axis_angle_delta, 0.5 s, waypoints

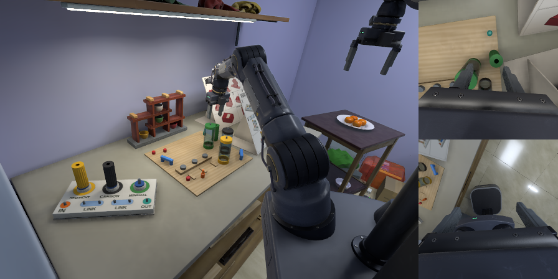R 441 -64 486, 0 0 -100, 0 -100 0, 110. L 633 443 164, 10 8 -99, 66 -75 0, 58. Base. Camera -374 374 603, 86 7 -50, 13 -99 8

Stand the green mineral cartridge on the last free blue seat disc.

right position: 0.0 0.0 0.0
left position: 1.9 -1.3 -3.6; rotation: 0.38 -0.25 -0.89 1.6
